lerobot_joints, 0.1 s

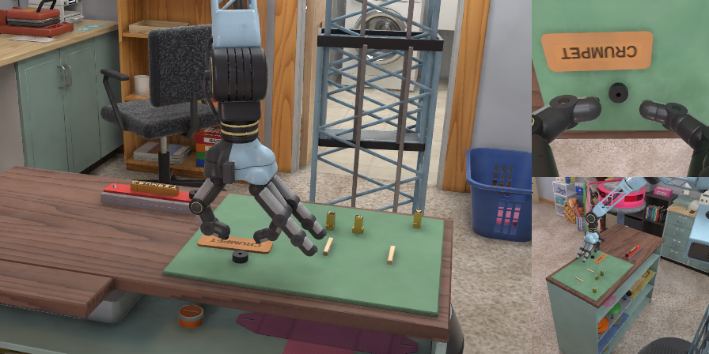R joints 42 90 38 66 -61 43 -68, 785 -267 848, 1 3 -100, 19 98 3, 41, tips 0 -33 157, 30 125 157, 0 31 160, -30 123 159. Torso joints 840. Camera 1850 -148 1359, -93 -7 -35, -9 100 3
{"j1.pos": 41.8, "j2.pos": 90.2, "j3.pos": 38.2, "j4.pos": 66.2, "j5.pos": -60.6, "j6.pos": 43.1, "j7.pos": -67.8, "grip.pos": 27, "thumb_x.pos": 0.0, "thumb_y.pos": -32.7, "thumb_z.pos": 157.4, "index_x.pos": 30.3, "index_y.pos": 124.7, "index_z.pos": 157.0, "middle_x.pos": 0.0, "middle_y.pos": 31.1, "middle_z.pos": 160.1, "ring_x.pos": -30.3, "ring_y.pos": 122.7, "ring_z.pos": 158.8, "t1.pos": 839.9}

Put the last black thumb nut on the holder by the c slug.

{"j1.pos": 41.7, "j2.pos": 92.8, "j3.pos": 39.0, "j4.pos": 63.7, "j5.pos": -62.0, "j6.pos": 43.5, "j7.pos": -68.3, "grip.pos": 27, "thumb_x.pos": 0.0, "thumb_y.pos": -32.5, "thumb_z.pos": 157.0, "index_x.pos": 30.3, "index_y.pos": 124.7, "index_z.pos": 157.1, "middle_x.pos": 0.0, "middle_y.pos": 31.3, "middle_z.pos": 159.4, "ring_x.pos": -30.3, "ring_y.pos": 124.7, "ring_z.pos": 156.9, "t1.pos": 841.0}
